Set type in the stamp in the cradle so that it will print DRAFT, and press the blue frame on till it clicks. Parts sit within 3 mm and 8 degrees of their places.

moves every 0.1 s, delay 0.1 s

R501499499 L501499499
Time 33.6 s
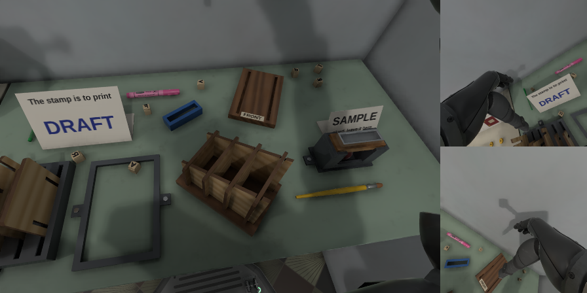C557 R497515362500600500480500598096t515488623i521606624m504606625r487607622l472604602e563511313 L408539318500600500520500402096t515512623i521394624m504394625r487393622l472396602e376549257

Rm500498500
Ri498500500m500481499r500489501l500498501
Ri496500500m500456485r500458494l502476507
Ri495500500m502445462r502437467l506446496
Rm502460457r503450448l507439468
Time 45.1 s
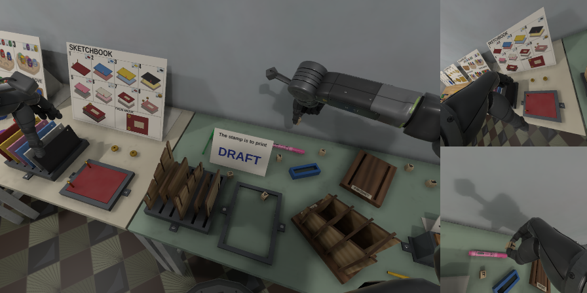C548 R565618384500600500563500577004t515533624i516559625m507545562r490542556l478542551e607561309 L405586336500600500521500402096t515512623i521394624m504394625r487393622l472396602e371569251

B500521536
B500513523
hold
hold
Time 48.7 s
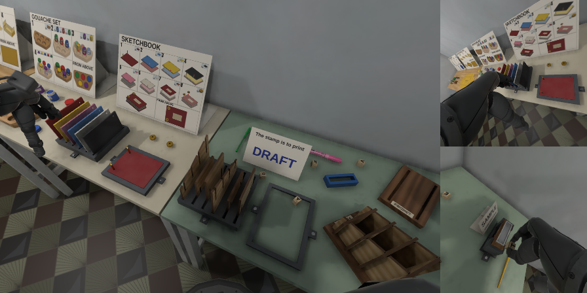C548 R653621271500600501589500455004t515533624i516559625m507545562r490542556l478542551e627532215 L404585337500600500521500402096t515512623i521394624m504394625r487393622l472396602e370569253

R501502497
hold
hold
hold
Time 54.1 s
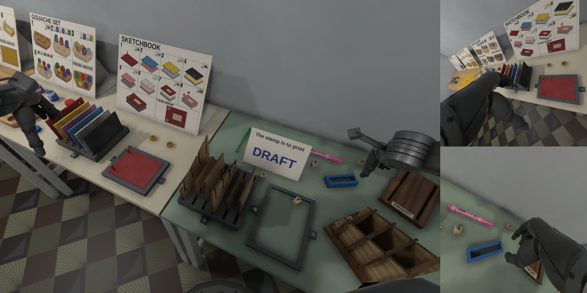C548 R609634346500600500557500582020t515523624i515571626m507543573r490540566l478539559e635550265 L404585337500600500521500402096t515512623i521394624m504394625r487393622l472396602e370569252

R450515530500474500500
R459514523501479500500
R471514515501486501500
R484510507501492501500
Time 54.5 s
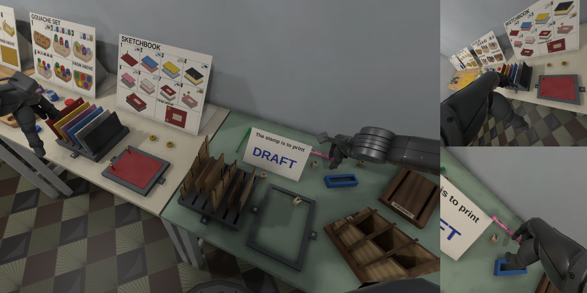C548 R590640358500600500526500597020t515523624i515571626m507543573r490540566l478539559e630558279 L404585337500600500521500402096t515512623i521394624m504394625r487393622l472396602e371570252

R493505502
hold
hold
hold
hold
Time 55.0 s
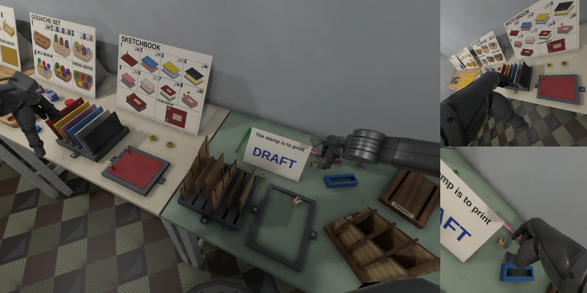C548 R588642359500600500523500597020t515523624i515571626m507543574r490540566l478539559e629559281 L404585337500600500521500402096t515512623i521394624m504394625r487393622l472396602e371570252

R501499499
hold
hold
R500499499
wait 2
R495501504t500502500i500497500
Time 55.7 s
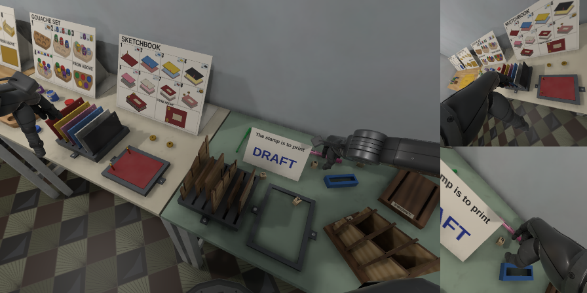C548 R588642358500600500523500597020t515523624i515571626m507543574r490540566l478539559e629559280 L404585337500600500521500402096t515512623i521394624m504394625r487393622l472396602e371570252

R490504509500501500500t500503499i500495499e493503514
R489510510t500501500i500498500
R492514508t500502500i500497500
R495518504499501500500t500506499i501494499m500500498r500500498l501501498
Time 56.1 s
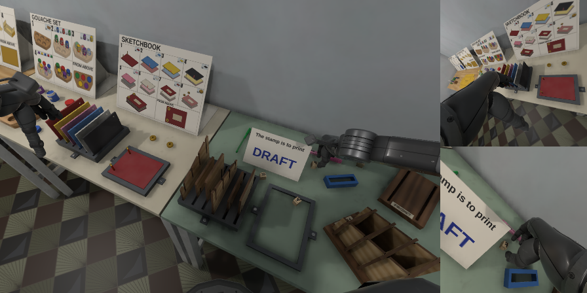C548 R585646362500600500524500597016t515525624i515568625m507543573r490540566l478539559e626561285 L404586337500600500521500402096t515512623i521394624m504394625r487393622l472396602e371570252

R497517502t500503500i500498500m499500501r501500500l501500500
R499511500t500503500i500496500r500500501
R500505499t500501501r500500501l500500501
R500500499t500502501i500496500
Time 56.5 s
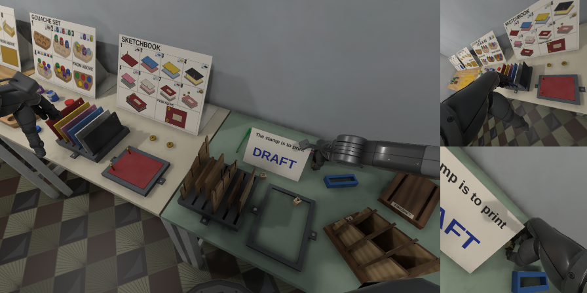C548 R584651362500600499525501597010t515529624i515564625m506543574r490540566l479539559e625563288 L404586337500600500521500402096t515512623i521394624m504394625r487393622l472396602e371570252

Rt500503500i500496500
Rt500505500i500499500
Rt500503499i500497499
Rt500507498i501493498m500500498r500500498l500500498
Rt501511497i502488496m500500497r500500497l501500497
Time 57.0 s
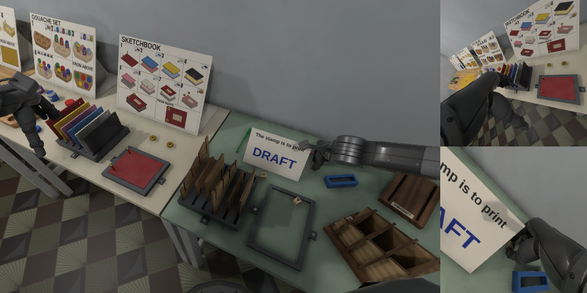C548 R584651362500600500525501597008t515530625i515563626m506543574r490540566l479539559e625563288 L404586337500600500521500402096t515512623i521394624m504394625r487393622l472396602e371570252

Rr500500497
R502494498t501511497m500500497r500500497l501501497
R506486496m500500497r500500497
R518479491501501500500m500500497r500500497l500500498
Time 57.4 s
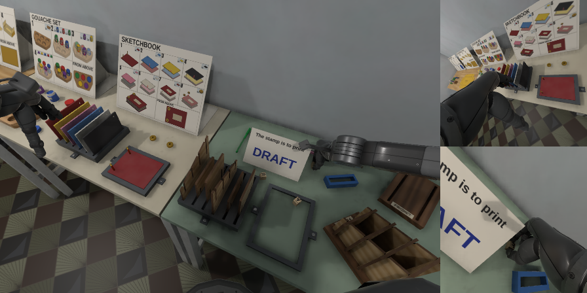C548 R585650362500600500525500597007t515531624i516561625m506544571r490540562l479540556e626562286 L404586337500600500521500402096t515512623i521394624m504394625r487393622l472396602e371570252

R533476483500502500500m500500497r500500497l500500498
R547476474500503500500
R555477468500504500500m500500497r500501497l500501498
R558479463500504500500
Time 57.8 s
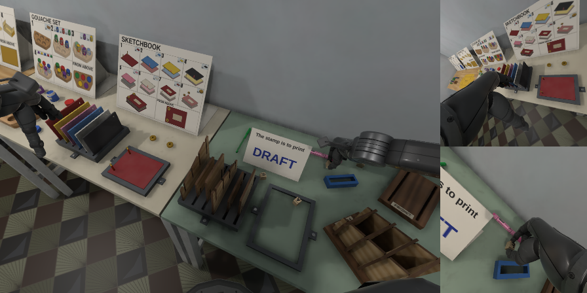C548 R599641355500600500528500596007t515531624i516561625m506544567r490540559l479540553e633554271 L404586337500600500521500402096t515512623i521394624m504394625r487393622l472396602e371570252

R558480461500504500500m500500497l500501498
R556481459500504500500m500500497r500501499e508476443
R554482456500504500500e503476445
R552483453500504500500m500501499r499501499l500501500e498474447
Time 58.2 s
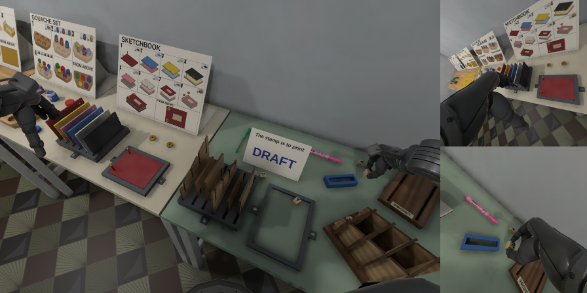C548 R619635342500600500532500595007t515531624i516561625m506544564r490541557l478541551e636546255 L404586337500600500521500402096t515512623i521394624m504394625r487393622l472396602e370570252

R550483451499504500500e494470453
R547484449499504500500e491470457
R546484448500504500500e488466462
R544486445500504500500
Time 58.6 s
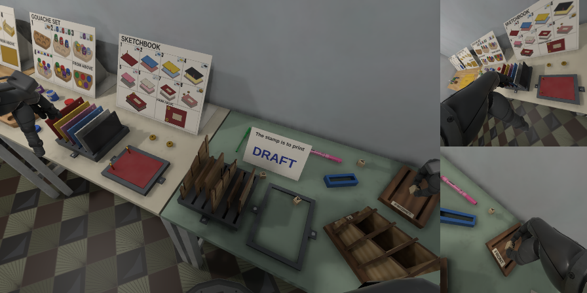C548 R639628323500600500538500593007t515531624i516561625m506545563r490542556l478542551e634535236 L404585337500600500521500402096t515512623i521394624m504394625r487393622l472396602e370569252

R541487443500504500500
R537487442500504500500
R535489440500504500500
R533491440499504499500
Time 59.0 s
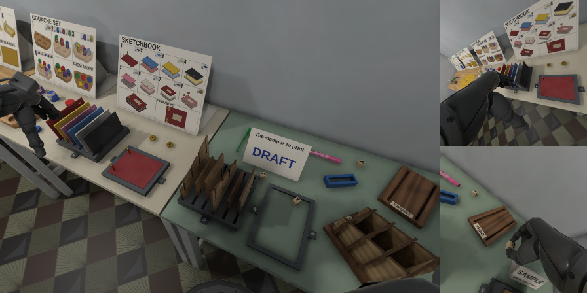C548 R657623297500600501543500590007t515531624i516561625m506545563r490542556l478542551e626514229 L404585337500600500521500402096t515512623i521394624m504394625r487393622l472396602e370570252

R529494443499504500500
R522498453500503500500
R514503466500502500500
R507505481
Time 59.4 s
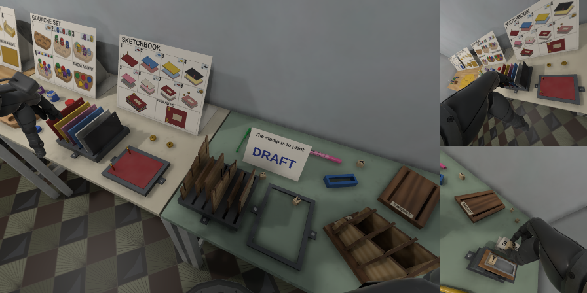C548 R668621276500600501547499588007t515531624i516561625m506545563r490542556l478542551e623509230 L404585337500600500521500402096t515512623i521394624m504394625r487393622l472396602e370570252

R502503492
hold
hold
R499499501
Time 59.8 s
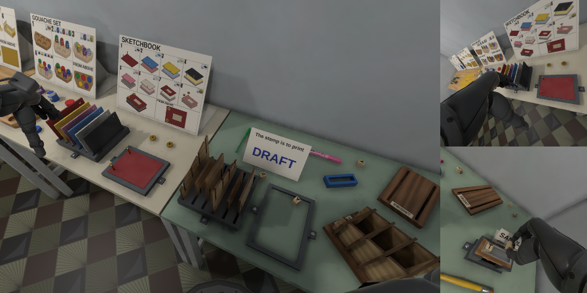C548 R669623273500600500548500588007t515531624i516561625m506545563r490542556l478542551e624510230 L404585337500600500521500402096t515512623i521394624m504394625r487393622l472396602e370570252

R498499500
R492499499
R486499498t502511497r500501499
R483500497
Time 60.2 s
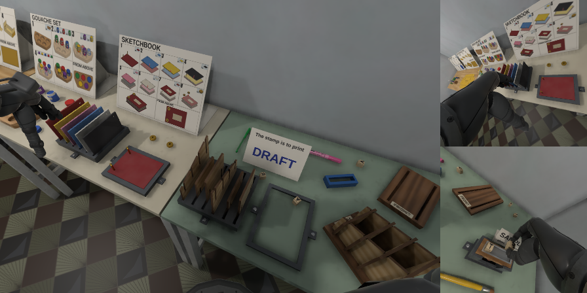C548 R668623272500600500548500588007t515531624i516561625m506545563r490542556l478542551e623510229 L404585337500600500521500402096t515512623i521394624m504394625r487393622l472396602e370570252

R484502496
R489506498
R494509501
R497512502
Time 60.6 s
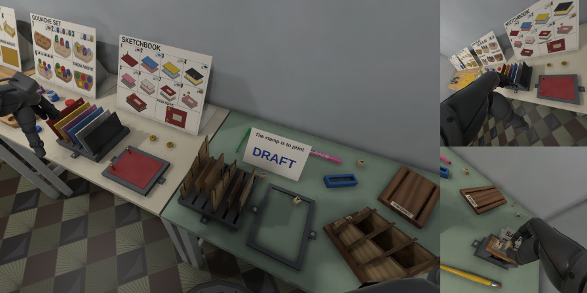C548 R663624271501600500548499588007t516531624i516561625m506545563r490543556l478542551e622512221 L404585337500600500521500402096t515512623i521394624m504394625r487393622l472396602e371570252

R498512501
R498510502
R498508501
R498506502
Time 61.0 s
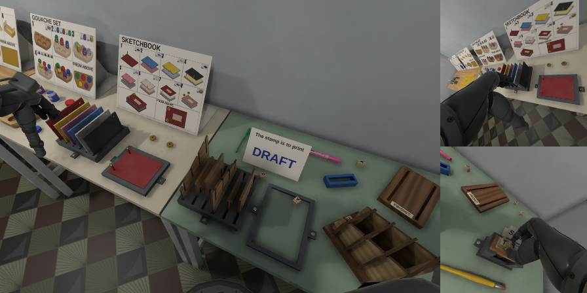C548 R662629271500600500548500588007t516531624i516561625m506545563r490543556l478542551e623516218 L404585337500600500521500402096t515512623i521394624m504394625r487393622l472396602e370570252

R497505502
hold
hold
hold
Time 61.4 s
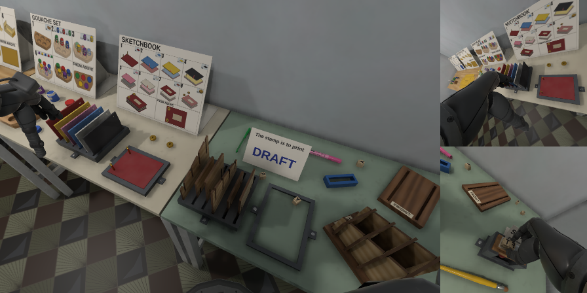C548 R662631272500600500548500588007t516531624i516561625m506545563r490543556l478542551e623519216 L404585337500600500521500402096t515512623i521394624m504394625r487393622l472396602e370570252

Rt501508498i501492498
Rt500503499i500497499
Rt500499500i500501500
R499500501t500499500i500501500
Rt500498500i500502500
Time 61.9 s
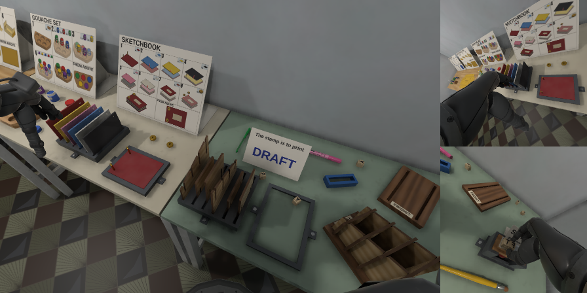C548 R662631272500600500548500588009t515530624i516563625m506545563r490543556l478542551e623520216 L404585337500600500521500402096t515512623i521394624m504394625r487393622l472396602e370570252

Rt501498500i500502500
Rt501497500i500504500
hold
hold
